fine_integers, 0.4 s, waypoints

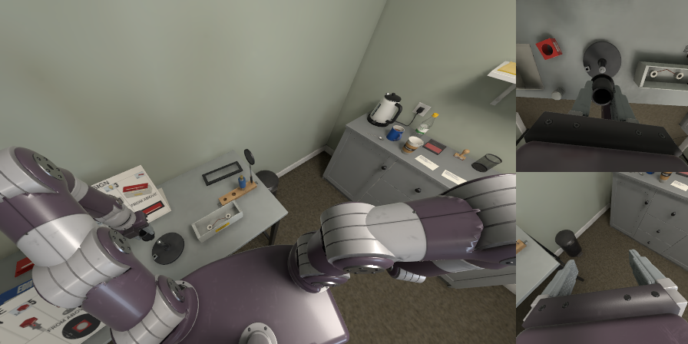R 143 -462 312, 67 -38 -64, -41 -91 10, 94. L 352 351 234, 1 0 -100, 23 -97 0, 35. Base. Camera 13 -20 919, 59 -16 -79, -27 -96 0
14329,-46166,31203,25805,-4966,11580,9400,35155,35067,23377,-31193,-3610,-120,3471,0,0,0

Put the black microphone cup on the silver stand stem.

14351,-46196,31185,25803,-4966,11585,9400,35327,34951,20868,-31196,-3611,-122,8,-28,11,6
